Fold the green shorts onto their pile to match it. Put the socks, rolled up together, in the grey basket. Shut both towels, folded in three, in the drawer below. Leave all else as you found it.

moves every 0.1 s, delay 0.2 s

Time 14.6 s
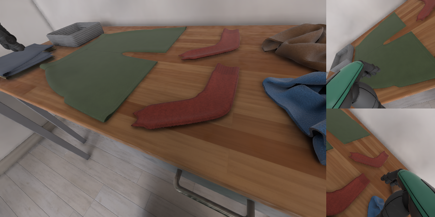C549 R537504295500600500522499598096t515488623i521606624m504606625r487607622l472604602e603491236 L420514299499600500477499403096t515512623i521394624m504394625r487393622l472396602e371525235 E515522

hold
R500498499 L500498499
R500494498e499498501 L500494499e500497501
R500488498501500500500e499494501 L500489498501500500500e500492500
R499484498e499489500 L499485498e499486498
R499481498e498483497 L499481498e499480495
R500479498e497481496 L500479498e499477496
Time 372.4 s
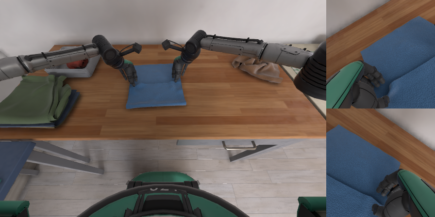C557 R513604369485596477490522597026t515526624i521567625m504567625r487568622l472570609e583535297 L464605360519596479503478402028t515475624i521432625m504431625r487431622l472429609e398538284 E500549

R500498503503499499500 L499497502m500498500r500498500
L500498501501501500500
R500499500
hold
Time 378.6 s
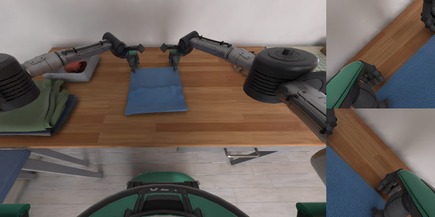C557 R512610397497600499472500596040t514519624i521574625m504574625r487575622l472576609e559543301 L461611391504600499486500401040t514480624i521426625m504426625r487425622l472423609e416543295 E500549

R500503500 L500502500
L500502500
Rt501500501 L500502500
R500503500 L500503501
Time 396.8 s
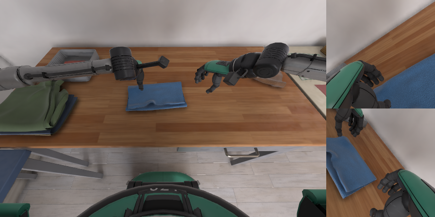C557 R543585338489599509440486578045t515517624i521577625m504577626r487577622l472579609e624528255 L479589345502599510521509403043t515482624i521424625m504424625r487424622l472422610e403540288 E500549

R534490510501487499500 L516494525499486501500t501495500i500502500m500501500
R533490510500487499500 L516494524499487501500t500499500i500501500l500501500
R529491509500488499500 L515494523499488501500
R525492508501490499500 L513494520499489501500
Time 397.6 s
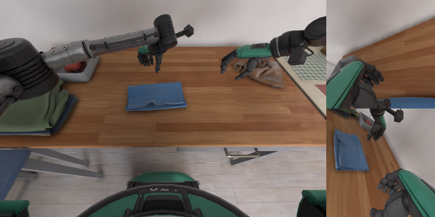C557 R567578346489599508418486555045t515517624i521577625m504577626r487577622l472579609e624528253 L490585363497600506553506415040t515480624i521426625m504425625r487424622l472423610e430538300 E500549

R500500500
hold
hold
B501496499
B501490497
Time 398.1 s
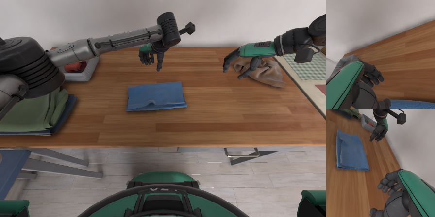C557 R568577346488599508417486554045t515517624i521577625m504577626r487577622l472579609e624529253 L491585364497600505554506416040t515480624i521426625m504425625r487424622l472423610e430538300 E500549

B501483495
B502477493
B502470491
B502463489
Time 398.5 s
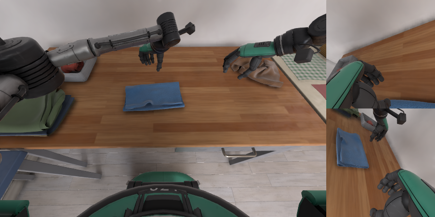C557 R568577346489599508417486554045t515517624i521577625m504577626r487577622l472579609e627529253 L491585364497600505554506416040t515480624i521426625m504425625r487424622l472423610e433538300 E500549

B503458488
B504453486
B504448484
B504444483
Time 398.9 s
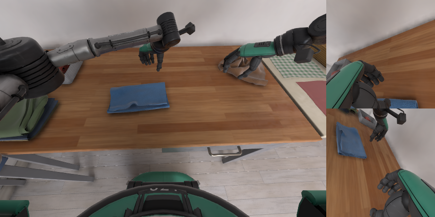C557 R568577346489599508417486554045t515517624i521577625m504577626r487577622l472579609e625529253 L491585364497600505554506416040t515480624i521426625m504425625r487424622l472423610e431538300 E500549

B504441482
B503438482
B504436481
B504435481
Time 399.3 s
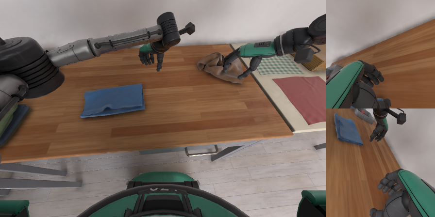C557 R568577346489599507417486554045t515517624i521577625m504577626r487577622l472579609e625528253 L491585364497600505554506416040t515480624i521426625m504425625r487424622l472423610e431538300 E500549

B504435481
B504436481
B504438481
B504440482
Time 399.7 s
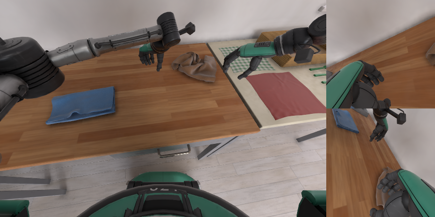C557 R568577346488599507417486554045t515517624i521577625m504577626r487577622l472579609e624528253 L491585364497600505554506416040t515480624i521426625m504425625r487424622l472423610e430538300 E500549

B504443483
B504447484
B503452485
B503457487
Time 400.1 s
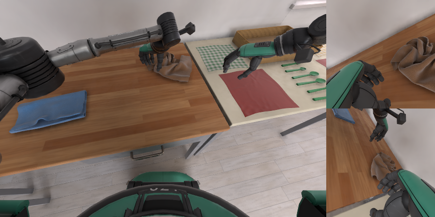C557 R568577346488599508417486554045t515517624i521577625m504577626r487577622l472579609e627529253 L491585364497600505554506416040t515480624i521426625m504425625r487424622l472423610e433538301 E500549

B503462489
B502468491
B501475492
B501482494
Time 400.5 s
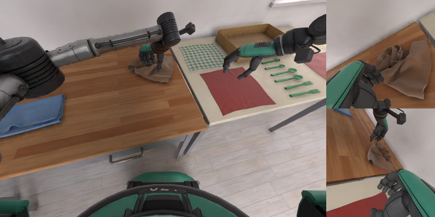C557 R568577346488599508417486554045t515517624i521577625m504577626r487577622l472579609e624529253 L491585364497600505554506416040t515480624i521426625m504425625r487424622l472423610e430538300 E500549

B501489497
hold
hold
hold
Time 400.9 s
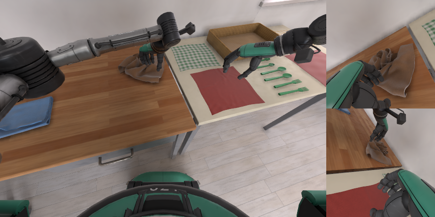C557 R568577346488599508417486554045t515517624i521577625m504577626r487577622l472579609e624529253 L491585364497600505554506416040t515480624i521426625m504425625r487424622l472423610e430538300 E500549

hold
hold
hold
hold
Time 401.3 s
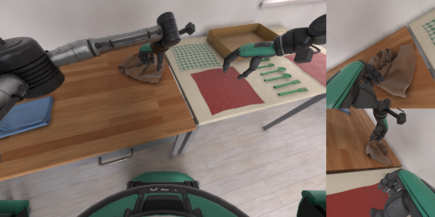C557 R568577346488599508417486554045t515517624i521577625m504577626r487577622l472579609e625529253 L491585364497600505554506416040t515480624i521426625m504425625r487424622l472423610e430538300 E500549

hold
L499503500500502500500r500501500
L499506501500505500500l500501500
L498511502501508500500i500501500m500501500r500501500
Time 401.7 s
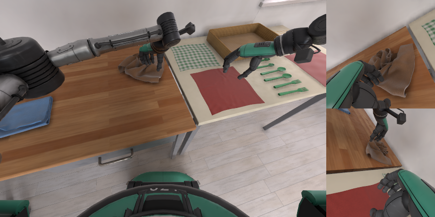C557 R568577346488599508417486554045t515517624i521577625m504577626r487577622l472579609e624529253 L491585364497600505554506416040t515480624i521426625m504425625r487424622l472423610e430538300 E500549

L497514503501511501500i500499500m500501500r500501500
L497518503501513501500t500495500i500502500
L497520503501515500500t500498500m500501500r500501500l500501500
L497521502501516500500t500497500r500501500
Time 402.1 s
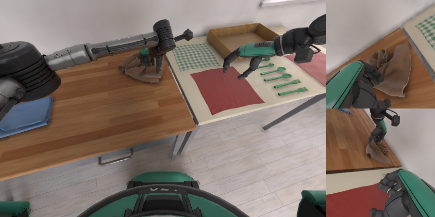C557 R568577346488599508417486554045t515517624i521577625m504577626r487577622l472579609e624529253 L490589365497600507545507411040t515481624i521426625m504426625r487426622l472424610e427540299 E500549

L497521502501515500500t500501500m500501500
L498522502500511500500
L499522503500507500500e497505498
L499520502
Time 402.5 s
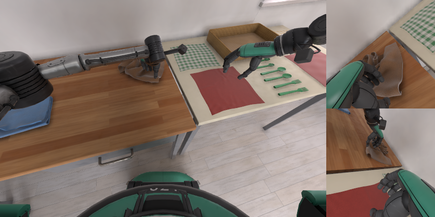C557 R568577346488599508417486554045t515517624i521577625m504577626r487577622l472579609e624529253 L489599366498600508521508403036t515478624i521428625m504427625r487427622l472425610e420544296 E500549

L499517502
L500514501
L500509500
L500504499
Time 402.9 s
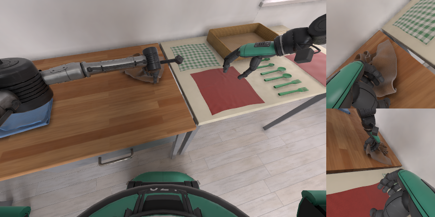C557 R568577346488599508417486554045t515517624i521577625m504577626r487577622l472579609e624528253 L489608367499600508517508402036t515479624i521428625m504427625r487427622l472425610e421547296 E500549

L500501500
hold
hold
hold
